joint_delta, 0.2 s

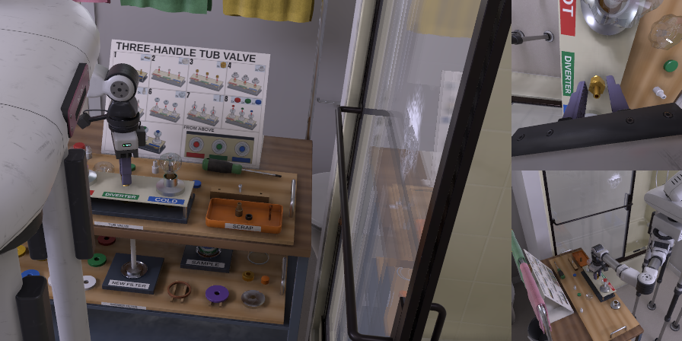R joints -33 94 91 125 87 88 166, 585 -194 934, 0 1 -100, 98 21 0, 31. Torso joints 669. Base. Camera -644 -339 1700, 85 -10 -52, -8 -99 7

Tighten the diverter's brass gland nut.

R501500504499501497428505 B500500500
